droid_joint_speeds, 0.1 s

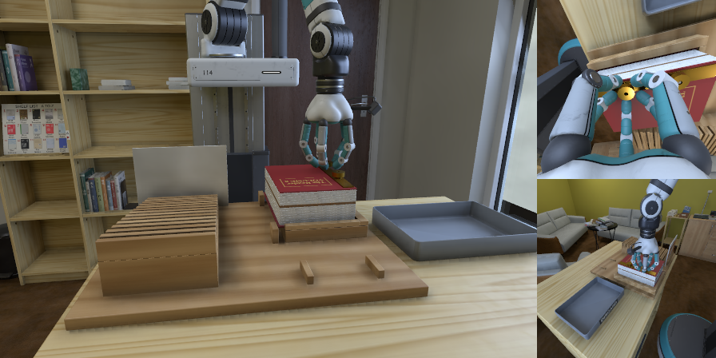R joints -29 39 116 1 26 93, 462 227 135, 0 0 -100, 42 -91 0, 31, tips 0 -23 146, 23 -7 147, 14 19 146, -14 19 147, -22 -7 146. Torso joints 866. Base. Camera 1215 17 303, -96 10 -26, 10 99 -1

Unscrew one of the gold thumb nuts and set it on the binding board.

[-0.02, -0.01, 0.01, 0.01, -0.01, 1.98, 0.80, 0.000, 0.000, 0.000, 0.000, 0.000, 0.000, 0.000, 0.000, 0.000, 0.000, 0.000, 0.000, 0.000, 0.000, 0.000, 0.000, 0.000, 0.000, 0.00]
